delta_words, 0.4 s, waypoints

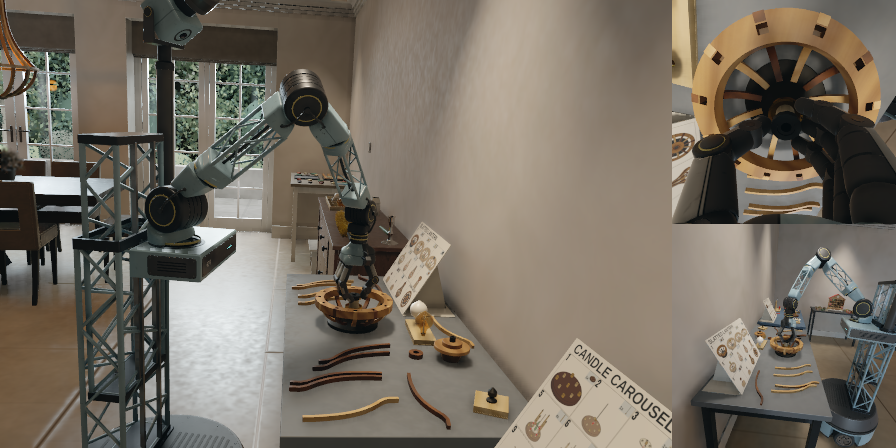R 95 566 1679, 0 100 0, -97 0 -25, 38, tips 0 -29 176, 30 22 178, 0 33 178, -30 23 178. Base. Camera 674, 1 20 98, 100 -5 0

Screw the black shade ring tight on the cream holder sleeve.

R near 1 cw 11 close 17t500516495i500492497m500488497r500493497 B500500500
